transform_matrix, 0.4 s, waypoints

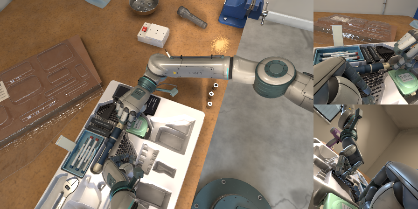R 657 18 94, 3 63 -78, 2 78 63, 0, tips 22 45 80, 18 50 119, 6 37 87, -8 32 78, -19 32 71. L 600 101 83, 2 -67 -74, -98 -17 13, 0, tips 15 -38 122, 17 -56 121, 7 -32 70, -7 -29 64, -17 -31 56. Camera 440 162 738, 25 -36 -90, -84 -54 -2
right matrix: -1.000 0.017 0.026 0.657 0.030 0.777 0.629 0.018 -0.010 0.629 -0.777 0.094; gripper: 0.000; thumb: 0.022 0.045 0.080; index: 0.018 0.050 0.119; middle: 0.006 0.037 0.087; ring: -0.008 0.032 0.078; little: -0.019 0.032 0.071
left matrix: 0.212 -0.977 0.018 0.600 -0.721 -0.168 -0.672 0.101 0.660 0.129 -0.740 0.083; gripper: 0.000; thumb: 0.015 -0.038 0.122; index: 0.017 -0.056 0.121; middle: 0.007 -0.032 0.070; ring: -0.007 -0.029 0.064; little: -0.017 -0.031 0.056

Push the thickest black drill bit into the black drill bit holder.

right matrix: -1.000 0.005 0.020 0.658 0.017 0.766 0.643 0.025 -0.012 0.643 -0.766 0.084; index: 0.018 0.049 0.119
left matrix: 0.211 -0.977 0.018 0.599 -0.721 -0.168 -0.672 0.101 0.660 0.129 -0.740 0.084; thumb: 0.016 -0.054 0.116; index: 0.018 -0.043 0.116; ring: -0.008 -0.029 0.063; little: -0.016 -0.031 0.058
